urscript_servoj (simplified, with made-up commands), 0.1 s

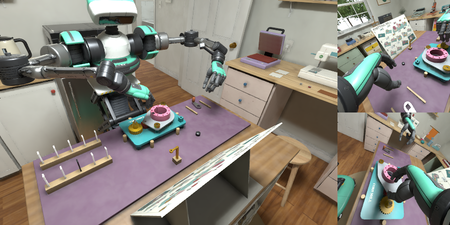R joints 106 54 -93 104 123 -59 -29, 449 -77 149, -13 12 -98, 27 96 8, 37, tips 15 21 124, 24 73 126, 6 72 125, -10 40 66, -21 39 59. L joints 109 78 -97 101 126 -48 -12, 515 254 174, -2 -45 -89, -86 47 -22, 45, tips 15 -16 125, 23 -77 126, 7 -77 125, -10 -40 66, -22 -39 60. Torso joints 226. Base. Camera 1005 -380 558, -64 52 -57, 61 79 4
right: servoj([1.8423, 0.9352, -1.6176, 1.8122, 2.1427, -1.0218, -0.5007])
right: rq_move(157)
right: set_thumb([0.015, 0.021, 0.124])
right: set_index([0.024, 0.073, 0.126])
right: set_middle([0.006, 0.072, 0.125])
right: set_ring([-0.010, 0.040, 0.066])
right: set_little([-0.021, 0.039, 0.059])
left: servoj([1.8953, 1.3583, -1.6952, 1.7557, 2.1906, -0.8314, -0.2163])
left: rq_move(135)
left: set_thumb([0.015, -0.016, 0.125])
left: set_index([0.023, -0.077, 0.126])
left: set_middle([0.007, -0.077, 0.125])
left: set_ring([-0.010, -0.040, 0.066])
left: set_little([-0.022, -0.039, 0.060])
set_torso([0.226])
set_base([0.000, 0.000, 0.0000])

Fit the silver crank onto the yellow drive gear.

right: servoj([1.8204, 1.0802, -1.6054, 1.7937, 2.1712, -1.0200, -0.4693])
right: rq_move(158)
right: set_ring([-0.010, 0.040, 0.065])
left: servoj([1.8964, 1.3156, -1.7212, 1.6863, 2.2685, -0.9400, -0.4252])
left: set_thumb([0.015, -0.017, 0.125])
left: set_ring([-0.010, -0.040, 0.065])
set_torso([0.228])
set_base([0.000, 0.000, 0.0001])
